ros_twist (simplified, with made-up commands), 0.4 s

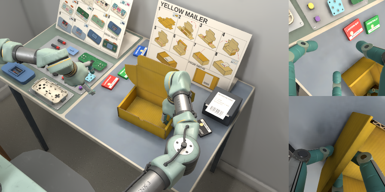R 635 -132 21, -2 0 -100, -1 100 0, 3, tips 0 -14 145, 4 5 145, -6 6 144. L 543 221 125, 45 6 -89, 89 10 45, 78, tips 0 47 146, 41 -24 147, -41 -24 147. Base. Camera 24 -425 1015, 52 36 -78, 57 -82 0

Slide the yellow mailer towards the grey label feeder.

right_twist: {linear: {x: 0.009, y: -0.002, z: 0.001}, angular: {x: 0.00, y: 0.00, z: 0.00}}
right_gripper: {position: 0.035}
right_thumb: {thumb_x: 0.000, thumb_y: 0.000, thumb_z: 0.000}
right_index: {index_x: 0.000, index_y: 0.000, index_z: 0.000}
right_middle: {middle_x: 0.000, middle_y: 0.000, middle_z: 0.000}
left_twist: {linear: {x: 0.000, y: 0.000, z: 0.000}, angular: {x: 0.00, y: 0.00, z: 0.00}}
left_gripper: {position: 0.079}
left_thumb: {thumb_x: 0.000, thumb_y: 0.000, thumb_z: 0.000}
left_index: {index_x: 0.000, index_y: 0.000, index_z: 0.000}
left_middle: {middle_x: 0.000, middle_y: 0.000, middle_z: 0.000}
cmd_vel: {linear: {x: 0.000, y: 0.000}, angular: {z: 0.000}}
